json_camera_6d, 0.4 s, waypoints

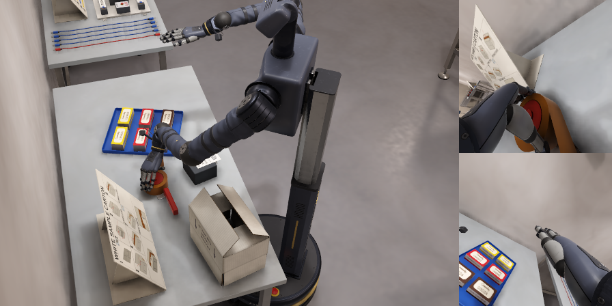R -202 -443 2189, -43 66 62, -90 -24 -37, 30, tips 56 104 74, 27 144 97, 5 154 102, -18 145 97, -40 123 85. L -331 118 2133, 7 82 57, 52 -52 68, 96, tips 14 35 108, 21 -103 125, 4 -97 127, -13 -95 123, -27 -97 106. Base. Camera 1648, 2 -70 -71
{"right": {"position": [-0.202, -0.443, 2.189], "rotation": [0.095, 0.712, -0.696, -0.900, -0.237, -0.365], "gripper": 0.030, "thumb": [0.056, 0.104, 0.074], "index": [0.027, 0.144, 0.097], "middle": [0.005, 0.154, 0.102], "ring": [-0.018, 0.145, 0.097], "little": [-0.040, 0.123, 0.085]}, "left": {"position": [-0.331, 0.118, 2.133], "rotation": [-0.849, -0.255, 0.464, 0.525, -0.518, 0.676], "gripper": 0.096, "thumb": [0.014, 0.035, 0.108], "index": [0.021, -0.103, 0.125], "middle": [0.004, -0.097, 0.127], "ring": [-0.013, -0.095, 0.123], "little": [-0.027, -0.097, 0.106]}, "base": [0.000, 0.000, 0.000]}

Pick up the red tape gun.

{"right": {"position": [-0.203, -0.443, 2.189], "rotation": [0.095, 0.712, -0.696, -0.901, -0.237, -0.364], "gripper": 0.030, "thumb": [0.055, 0.104, 0.074], "index": [0.027, 0.143, 0.097], "middle": [0.005, 0.154, 0.102], "ring": [-0.018, 0.145, 0.097], "little": [-0.040, 0.122, 0.086]}, "left": {"position": [-0.326, 0.129, 2.128], "rotation": [-0.958, -0.063, 0.279, 0.258, -0.610, 0.749], "gripper": 0.096, "thumb": [0.014, 0.017, 0.118], "index": [0.019, -0.088, 0.128], "middle": [0.005, -0.088, 0.127], "ring": [-0.012, -0.093, 0.123], "little": [-0.028, -0.099, 0.105]}, "base": [0.000, 0.000, 0.000]}
